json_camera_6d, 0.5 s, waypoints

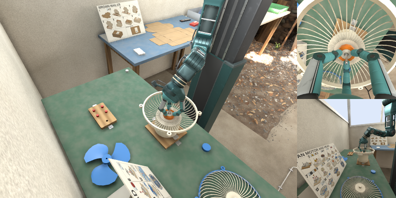R 97 55 743, -5 72 69, 86 -32 40, 27, tips 0 -22 152, 19 11 152, -19 11 152. Base. Camera 1479, 5 -72 -69
{"arm": {"position": [0.097, 0.055, 0.743], "rotation": [-0.510, -0.611, 0.605, 0.859, -0.321, 0.400], "gripper": 0.027, "thumb": [0.000, -0.022, 0.152], "index": [0.019, 0.011, 0.152], "middle": [-0.019, 0.011, 0.152]}, "base": [0.000, 0.000, 0.000]}

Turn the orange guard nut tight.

{"arm": {"position": [0.096, 0.058, 0.744], "rotation": [0.413, -0.619, 0.669, 0.910, 0.318, -0.267], "gripper": 0.029, "thumb": [0.000, -0.022, 0.153], "index": [0.020, 0.012, 0.153], "middle": [-0.019, 0.012, 0.153]}, "base": [0.000, 0.000, 0.000]}
